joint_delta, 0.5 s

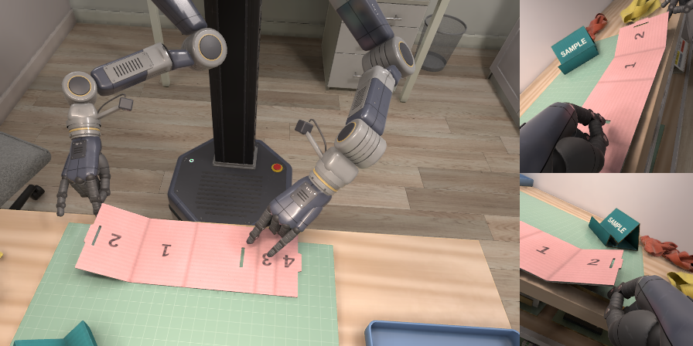R joints -57 38 103 97 15 -67 -55, 526 -193 10, 25 29 -92, 97 -1 26, 0, tips 26 81 92, 20 107 124, 5 40 64, -10 38 59, -38 124 85. L joints 48 50 -72 71 80 -56 -37, 572 167 30, 0 -20 -98, -70 70 -14, 0, tips 25 -81 92, 21 -107 124, 5 -41 64, -10 -37 59, -28 -103 103. Torso joints 546. Base. Camera 986 139 675, -65 -2 -76, -8 100 4

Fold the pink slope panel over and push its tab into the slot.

R514498491491501500498500t500501499i501499501m500500500r500500500l500500500 L492490500487497511490500t500499499i500502501m500500500l500499499 B500500500
